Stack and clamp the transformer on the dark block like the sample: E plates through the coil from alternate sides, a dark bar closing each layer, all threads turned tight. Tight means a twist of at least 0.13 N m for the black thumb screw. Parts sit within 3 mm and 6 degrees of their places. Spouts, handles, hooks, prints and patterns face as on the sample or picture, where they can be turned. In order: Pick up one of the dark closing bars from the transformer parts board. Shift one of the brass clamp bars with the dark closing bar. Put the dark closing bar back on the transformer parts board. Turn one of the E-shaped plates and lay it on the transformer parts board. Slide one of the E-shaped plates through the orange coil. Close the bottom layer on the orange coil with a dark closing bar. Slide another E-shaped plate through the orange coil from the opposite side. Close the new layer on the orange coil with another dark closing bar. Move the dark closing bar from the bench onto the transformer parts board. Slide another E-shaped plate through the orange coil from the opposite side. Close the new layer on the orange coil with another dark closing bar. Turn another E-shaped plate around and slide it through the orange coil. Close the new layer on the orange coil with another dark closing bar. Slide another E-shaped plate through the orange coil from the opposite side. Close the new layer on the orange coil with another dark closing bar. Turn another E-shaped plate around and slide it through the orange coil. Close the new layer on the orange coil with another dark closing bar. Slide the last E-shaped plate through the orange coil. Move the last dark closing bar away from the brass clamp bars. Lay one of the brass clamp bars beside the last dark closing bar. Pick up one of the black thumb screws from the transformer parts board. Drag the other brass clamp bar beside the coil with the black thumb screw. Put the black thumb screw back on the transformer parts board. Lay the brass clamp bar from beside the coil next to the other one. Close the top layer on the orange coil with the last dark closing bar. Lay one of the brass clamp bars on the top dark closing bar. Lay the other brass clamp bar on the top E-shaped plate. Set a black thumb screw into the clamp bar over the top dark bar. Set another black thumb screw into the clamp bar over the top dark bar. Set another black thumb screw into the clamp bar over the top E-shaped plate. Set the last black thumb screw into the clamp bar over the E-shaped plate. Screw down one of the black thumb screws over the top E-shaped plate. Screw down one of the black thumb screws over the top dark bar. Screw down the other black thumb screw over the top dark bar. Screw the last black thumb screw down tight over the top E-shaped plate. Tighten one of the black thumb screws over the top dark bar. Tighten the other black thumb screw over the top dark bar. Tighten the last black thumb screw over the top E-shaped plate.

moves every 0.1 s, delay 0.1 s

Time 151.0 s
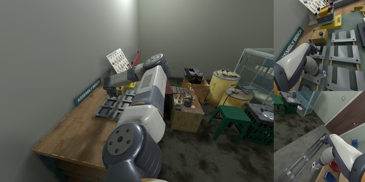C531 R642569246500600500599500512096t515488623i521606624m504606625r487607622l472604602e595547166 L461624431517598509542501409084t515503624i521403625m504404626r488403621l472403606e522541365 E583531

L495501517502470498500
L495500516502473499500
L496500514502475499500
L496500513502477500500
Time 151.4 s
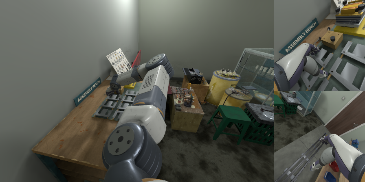C531 R642569246500600500599500512096t515488623i521606624m504606625r487607622l472604602e595547166 L459624439514597519577501436084t515503624i521403625m504404626r488403621l472403606e524541364 E583531

L497501511502481500500
L497502510502484500500
L498504506501490499500
L498506503
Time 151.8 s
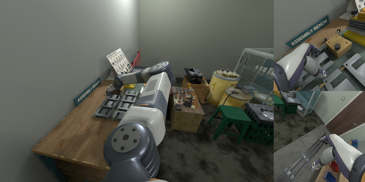C531 R642569246500600500599500512096t515488623i521606624m504606625r487607622l472604602e595547166 L457624444508597525592503460084t515503624i521403625m504404626r488403621l472403606e527550364 E583531

L499505501
L499503501
L500501501
hold
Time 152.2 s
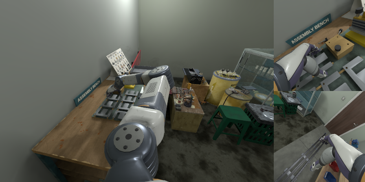C531 R642569246500600500599500512096t515488623i521606624m504606625r487607622l472604602e595547166 L457626445508597525593502463084t515503624i521403625m504404626r488403621l472403606e527553365 E583531

hold
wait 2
Li500501501m500492499r500496500l501497499
Li501492498r499492499l499494497
Lm500492499l497496498
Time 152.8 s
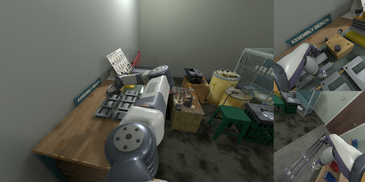C531 R642569246500600500599500512096t515488623i521606624m504606625r487607622l472604602e595547166 L457626445508597525593502463086t515503624i521403626m504400625r488401622l472401605e527553365 E583531

Li501492498m500492499r499492498l497498499
Li501492497m500492498r499492498
Li501493497m500492498r500492498l499498499
Li501493497m500492498r500493497l499498499
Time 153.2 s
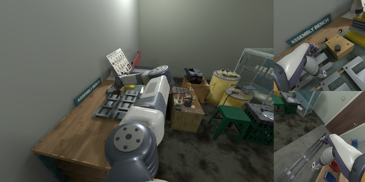C531 R642569246500600500599500512096t515488623i521606624m504606625r487607622l472604602e595547166 L457626445508597525593502463096t515502624i522392623m504390624r486390619l470399604e527553365 E583531

Li501493497m500494498r500493497l499498499
Li500493497m500495499r499494498
Li500493496m500496499l499498499
Li500493496r500497499l499498499
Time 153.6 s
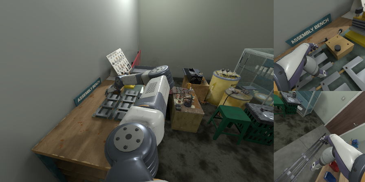C531 R642569246500600500599500512096t515488623i521606624m504606625r487607622l472604602e595547166 L457626445508597525593502463096t515502624i523383619m504382622r486382616l469397603e527553365 E583531

Li501494497m500497500r500497499l499498499
Li500498499r500497499l500498499
Li500498499m500498500r500497499l500498498
Li500498498m500497499r500497499
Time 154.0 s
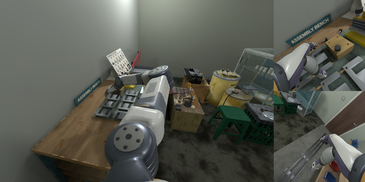C531 R642569246500600500599500512096t515488623i521606624m504606625r487607622l472604602e595547166 L457626445508597525593502463096t515503624i523378615m504378622r486378615l468395602e527553365 E583531

Li500498499l499498499
Ll499498499
L500501500i500501501m500498500
L499504500i500499499l500498499
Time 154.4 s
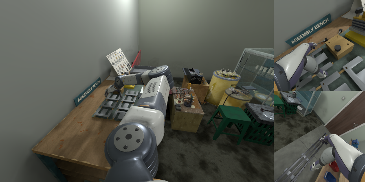C531 R642569246500600500599500512096t515488623i521606624m504606625r487607622l472604602e595547166 L457626445508597525593502463096t515503624i523375614m504376621r486375614l467394602e527553365 E583531

L498507501499500501500l500498499
L498509501i500499499m500499500
L499509501i500501501l499498499
L498507501l499498499
